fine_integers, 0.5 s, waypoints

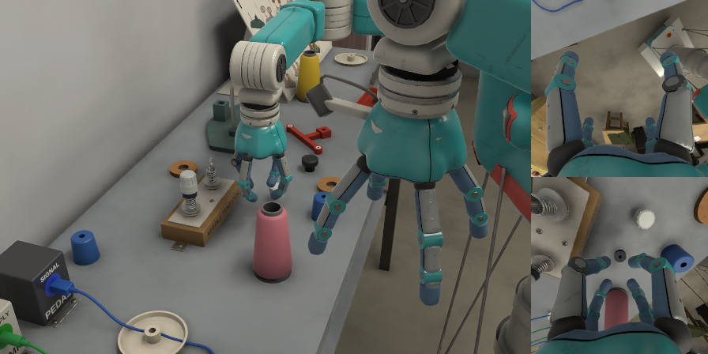R 516 -116 73, -1 0 -100, -74 68 0, 37, tips 0 -25 123, 25 0 123, 0 25 123, -25 0 123. L 445 304 284, 0 0 -100, 0 -100 0, 126, tips 0 73 123, 73 0 123, 0 -73 123, -73 0 123. Base. Camera 612 698 599, -11 -84 -52, -99 13 -1
51576,-11631,7279,12617,-28681,19,3710,0,-2537,12304,2521,0,12286,0,2513,12337,-2519,0,12302,44476,30418,28351,-31415,8,48,12610,0,7273,12312,7279,0,12308,0,-7277,12309,-7280,0,12308,0,0,0

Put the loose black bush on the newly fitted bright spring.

51390,-11459,1184,12627,-28672,0,3629,0,-2547,12303,2533,0,12281,0,2532,12345,-2481,0,12332,44468,30418,28343,-31413,8,32,12610,0,7273,12312,7279,0,12308,0,-7277,12310,-7280,0,12308,-8,0,0
